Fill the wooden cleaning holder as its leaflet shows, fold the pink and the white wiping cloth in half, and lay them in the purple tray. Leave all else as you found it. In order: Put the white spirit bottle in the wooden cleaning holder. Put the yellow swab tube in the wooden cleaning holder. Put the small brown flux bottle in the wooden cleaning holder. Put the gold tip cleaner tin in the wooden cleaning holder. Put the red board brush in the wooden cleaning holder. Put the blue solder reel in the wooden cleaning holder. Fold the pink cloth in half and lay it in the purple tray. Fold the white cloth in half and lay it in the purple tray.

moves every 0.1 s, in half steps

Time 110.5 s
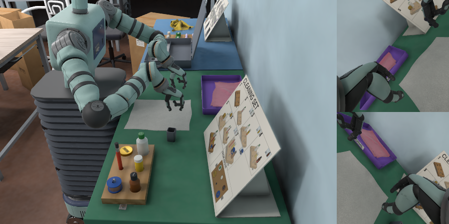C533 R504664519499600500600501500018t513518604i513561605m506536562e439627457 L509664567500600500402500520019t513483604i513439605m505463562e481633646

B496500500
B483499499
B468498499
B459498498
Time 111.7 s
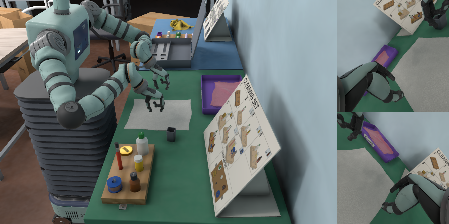C533 R483664518499600500600501499018t513518604i513561605m506536562e418627457 L488665567500600500402500521019t513483604i513439605m505463562e461633646

hold
hold
hold
hold
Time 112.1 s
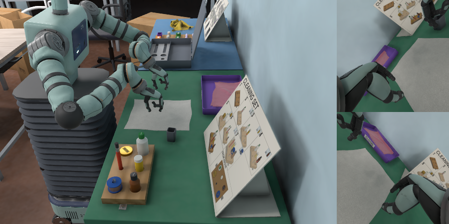C533 R483664518499600500600501499018t513518604i513561605m506536562e417627457 L488665567500600500402500521019t513483604i513439605m505463562e461633646

R499510502t500499500i500501500 L499510502t500502500i500498500
R496526502t500493500i500506500 L496524502t500507500i500493500
R498548503t500488500i500512500 L498546503t500513500i500487500
R500562503t500485500i500514500 L499560504t500514500i500486500
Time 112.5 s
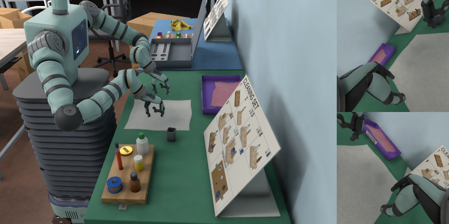C533 R483672518499600500600501499030t513510604i513569606m506536562e416630458 L488673567500600500402500521032t513491604i513430605m505463562e459635646

R500552503 L500550503
R500530503 L499530502499498502500
R499514502 L499514502i500499500
R499506502i500501500 L498504503
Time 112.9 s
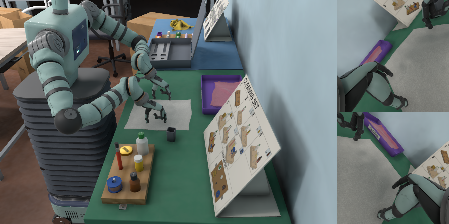C533 R483679519499600500600501499042t513502604i513576606m506536562e414635460 L488679567499600500402499520043t513498604i513423605m505463562e457638647

L498500503
hold
hold
hold
R496506502 L497506500
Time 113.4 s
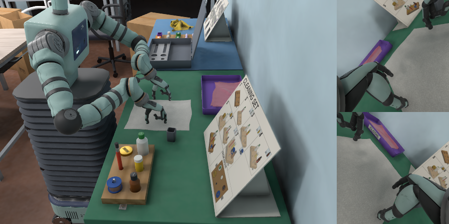C533 R483679519499600500600501499043t513501604i513577606m506536562e414635460 L488679567499600500402499520043t513498604i513423605m505463562e457638647

R496514502 L497514500500502497500
R497514500 L497514500
R499510502 L499512502500500500500
R499506502498500499500 L499508502
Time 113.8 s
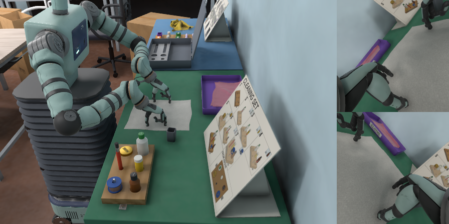C533 R483683519499600500600501499043t513501604i513577606m506536562e413636461 L488683567500600500402500521043t513498604i513423605m505463562e456640647

R499504502 L499504502
hold
hold
Rt500506500i500495500 Lt500494500i500507500
Rt500512500i500490500 Lt500489500i500512500
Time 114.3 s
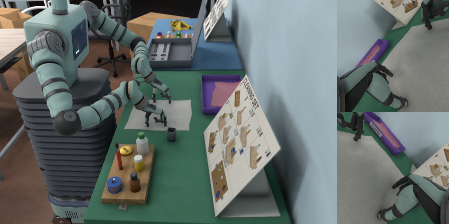C533 R483683519500600499600500499043t513501604i513577606m506536562e413637461 L488683567500600500402500521043t513498604i512423605m505463562e456640647

Rt500512500i500489500 Lt500488500i500513500
Rt500511500i500488500 Lt500488500i500513500
Rt500510500i500489500 L499502502t501490500i501513500
Rt500509500i500489500 Lt501491500i501512500
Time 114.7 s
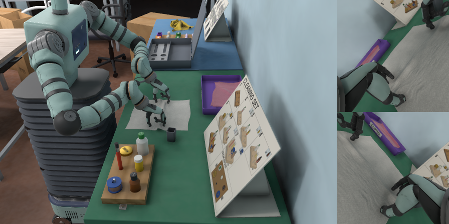C533 R483683519500600500600500499028t513512604i512569606m506536562e413637461 L488683567500600500402500521030t512490604i512432605m505463562e456640647

Rt500509500i500489500 Lt501501500i501501500
Rt500509500i500501500 Lt501490499i502512498m500500499
R497502500t500505500i500497500 Lt502480496i503522495m500500497
Rt501509498i502486498m500500499 Lt502473493i504529492
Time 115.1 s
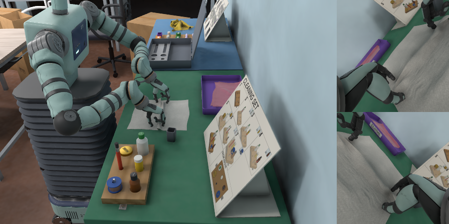C533 R483683519500600500600500499020t512519605i512567606m506536562e413637461 L488683567500600500402500521020t513485604i514442604m505463561e456640647

Rt502519494i503475494m500500497 Lt503473492i503523492m500500497
Rt503526491i505468490 Lt502480493i502515494m500500497
Rt502521492i504475490m500500497
Rt501513495i501487494m500500497 Lt501484494i501511495m500500497
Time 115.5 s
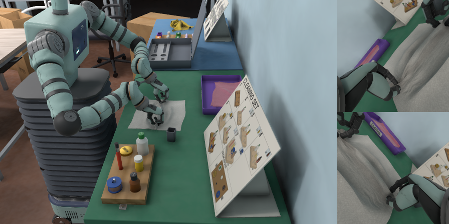C533 R483684519499600500600501499000t514535600i520544601m506537559e413637461 L488684567499600500402499521000t514470602i516457601m505463557e456640647

Ri496490495 Lt501483494i501513495
Ri494493497m500500497 Lt502483493i502513494m500500498
Rt503511495i496490496 Lt502484494i502513495m500500498
Rt505512495i500486494m500500497 Lt501488496i501509497m500500498
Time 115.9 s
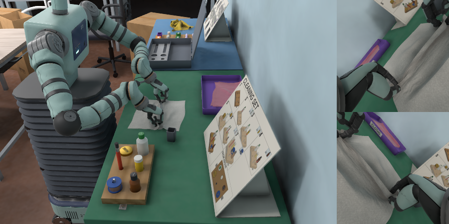C533 R483684519499600500600501499000t509537600i516544602m506537556e412637461 L488684567499600500402500521000t513469602i515458602m505463555e456640647

Rt505507498i500490496 Lt501492498i501504499
Rt505504500i499494499m500500498 Lt500495499i500502500m500499498
Rt505501501i500497500m500501498 Lt500496500i500500501m500499499
Rt506500501i500499500 Lt500498500i499498501
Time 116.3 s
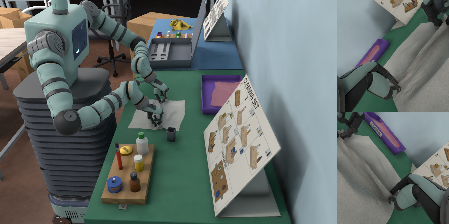C533 R483684519500600500600500499000t508535601i514544603m506537554e413637461 L488684567500600500402500521000t513470603i515458603m505462553e456640647

Rt506500501 Lt500499500i499497501m500500502
Rt505499501i500501500m500500501 Li499497501m500501503
Rt504499501i500502501m500500503 Lt500500501m500501504
Rt503499501i499502501m500499504 Lt500501500i500498501m500501504
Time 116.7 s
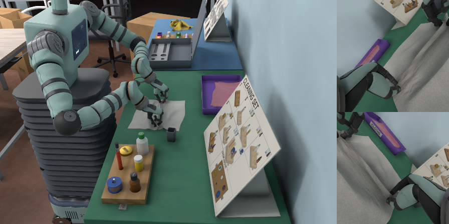C533 R483684519500600499600500499000t510533603i514545604m506537554e413637461 L488684567499600500402500521000t513470603i514455604m505463555e456640647

Rt502498501i499502501m500499504 Lt500501501i500498501
Rt502502500i500499500 Lt500498500i500502500m500500502
Rt503505499i501495499m499500500 Lt501494498i501506498m500500499
R499498502t503506498i501495498m500500498 L499500502t501493498m500500498
R499496502i501495498 L499498502i501507498
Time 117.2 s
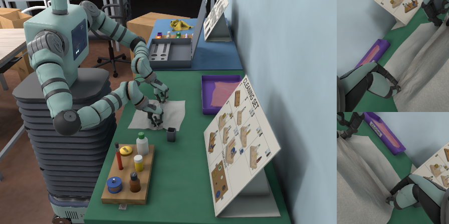C533 R483683519500600499600500499000t511533603i514545604m505537557e413637461 L488683567499600500402499521000t513470604i514455604m505463557e456640647

R499494502t502506498m500500498 L499496502m500500497
R498492503m500500498 L499494502t500493498
R498486503i500495498 L498488503m500500498e507490500
R497476500m500501498 L496478502m500499498
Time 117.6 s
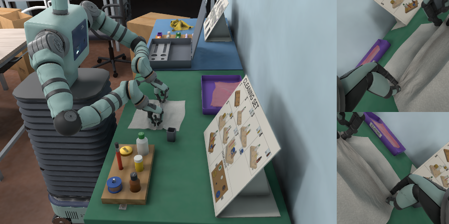C533 R483682519499600500600501499000t511533603i514545604m506537554e413636461 L488682567499600500402499521000t513469604i514456605m505463554e457639647

R497462500 L497462500
R499446502501500498500 L499446502501500498500t500492498
R499446502 L499446502
R499462502 L497462500i501507497
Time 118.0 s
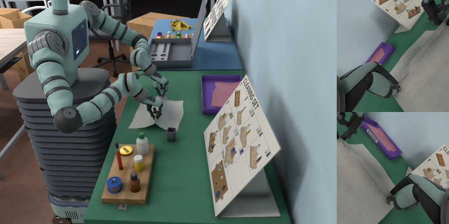C533 R483673519500600500600500499000t511533603i514545604m506538553e414632459 L488673567500600501402500521000t513469604i514456605m505462553e459636646

R499476502 L497476500
R499484502 L499486502
hold
L498496503
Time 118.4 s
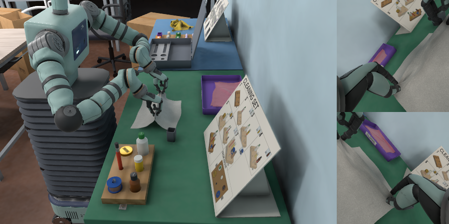C533 R483670519500600500600500499000t511533603i514545604m506538553e415631458 L488670567500600501402500521000t513469604i514455605m505462553e459636646

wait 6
R498496503
hold
hold
hold
R500482503 L500480503
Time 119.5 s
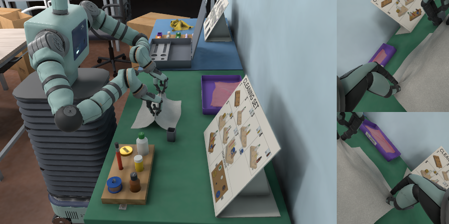C533 R483669519500600500600500499000t511533603i514545604m506538553e415631458 L488670567500600501402500521000t513469604i514455605m505462553e459636646

R501460506 L501460506
R503432510 L501432508e519470502
R505412514 L503412512498498499500e525458504
R514408525 L512406527
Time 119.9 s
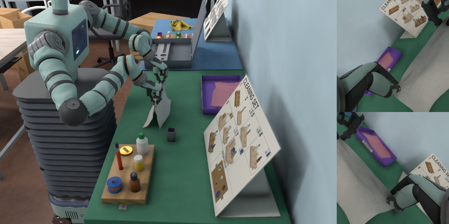C533 R484654521500600500600500499000t511533603i514545604m506538553e421625458 L489654569501600500402501520000t513469604i514455605m505462553e463630647

R523416542500498500500 L522414541
R534434561 L532434561
R540456573 L538456573
R533476562 L532476561499498502500
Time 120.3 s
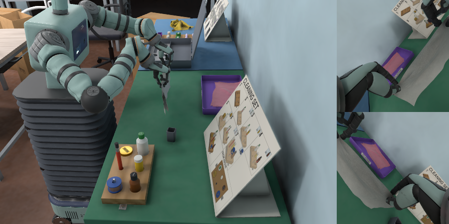C533 R492642534500600500600500500000t511533603i514545604m506538553e437619467 L497642582501600499402501520000t513469604i514455605m505462553e465621657

R522486541 L520488543
R508492519 L507494520
L499496504501500498500
hold
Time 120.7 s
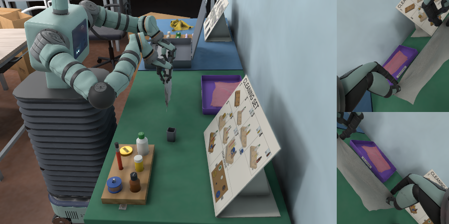C533 R495641538500600500600500500000t511533603i514545604m506538553e442618472 L499641586500600499402500519000t513469604i514455605m505462553e463620661

L498498499
hold
hold
hold
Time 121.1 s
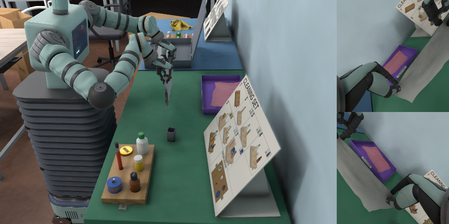C533 R495642538500600500600500500000t511533603i514545604m506538553e442618472 L499642586500600499402500519000t513469604i514455605m505462553e463620661

B502500500
B511501501
B525502502
B537502502
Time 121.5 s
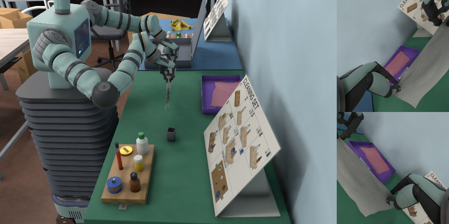C533 R500641538501600500600499501000t511533603i514545604m506538553e447619472 L505641586501600499402501519000t513469604i514455605m505462553e468621661

B542502503
B538503503
B526502502
B511501501
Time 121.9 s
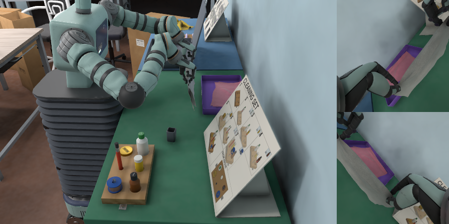C533 R519643539499600500600501501000t511533603i514545604m506538553e464618472 L523643587499600499402500518000t513469604i514455605m505462553e483620662

hold
hold
hold
hold
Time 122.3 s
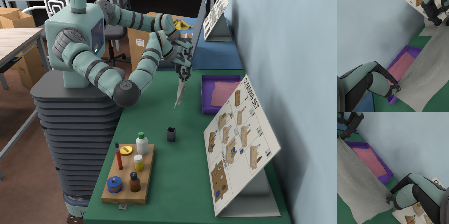C533 R515641539501600500600499501000t511533603i514545604m506538553e464618472 L519641587501600500402501518000t513469604i514455605m505462553e483620662

hold
hold
hold
R492494501
